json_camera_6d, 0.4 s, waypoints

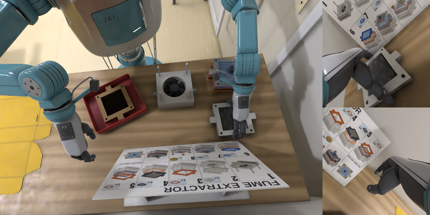R -196 110 528, 8 37 92, 14 91 -38, 26, tips 15 18 124, 15 75 125, 7 44 74. L 268 42 707, 8 38 92, -7 -92 38, 96, tips 15 27 115, 21 -118 118, 4 -116 121. Base. Camera 705, -9 -37 -92
{"right": {"position": [-0.196, 0.110, 0.528], "rotation": [0.987, -0.162, -0.022, 0.141, 0.913, -0.382], "gripper": 0.026, "thumb": [0.015, 0.018, 0.124], "index": [0.015, 0.075, 0.125], "middle": [0.007, 0.044, 0.074]}, "left": {"position": [0.268, 0.042, 0.707], "rotation": [-0.994, 0.097, 0.048, -0.071, -0.921, 0.383], "gripper": 0.096, "thumb": [0.015, 0.027, 0.115], "index": [0.021, -0.118, 0.118], "middle": [0.004, -0.116, 0.121]}, "base": [0.000, 0.000, 0.000]}

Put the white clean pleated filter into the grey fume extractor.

{"right": {"position": [-0.195, 0.110, 0.528], "rotation": [0.987, -0.162, -0.022, 0.141, 0.913, -0.382], "gripper": 0.026, "thumb": [0.015, 0.018, 0.124], "index": [0.015, 0.075, 0.125], "middle": [0.007, 0.044, 0.074]}, "left": {"position": [0.268, 0.042, 0.709], "rotation": [-0.994, 0.098, 0.048, -0.072, -0.922, 0.379], "gripper": 0.096, "thumb": [0.016, 0.006, 0.123], "index": [0.021, -0.099, 0.124], "middle": [0.004, -0.107, 0.122]}, "base": [0.000, 0.000, 0.000]}
